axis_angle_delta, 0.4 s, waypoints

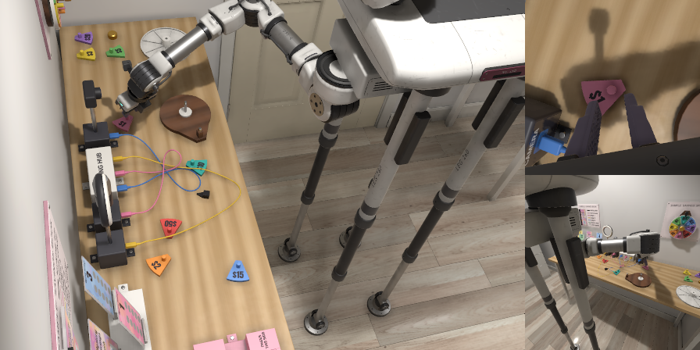R 725 -301 66, 18 -34 -92, -87 -49 1, 28. Camera 837 941 1408, -26 -55 -79, -95 28 11

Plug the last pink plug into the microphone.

position: 0.8 -1.2 -3.6; rotation: -0.44 -0.28 -0.85 0.7
